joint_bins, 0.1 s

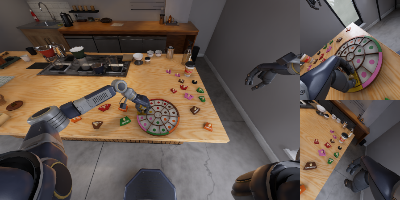R joints 70 76 -39 85 65 -100 -2, 484 -464 1221, 0 0 -100, 100 0 0, 20, tips 15 29 124, 24 64 125, 6 64 125, -10 40 66, -21 39 60. L joints 38 69 -87 83 96 -63 -49, 483 57 983, 0 0 -100, -6 100 0, 17, tips 15 -28 124, 23 -59 125, 6 -62 125, -10 -40 65, -21 -39 58. Torso joints 673. Base. Camera 111 1 1531, 65 2 -76, 3 -100 0

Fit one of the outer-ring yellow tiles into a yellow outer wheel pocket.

128 128 128 128 128 128 128 53 128 128 128 128 128 128 128 128 128 128 128 128 128 128 128 128 128 128 128 128 128 128 50 128 128 128 128 128 128 128 129 127 128 128 128 128 128 128 128 128 128 128
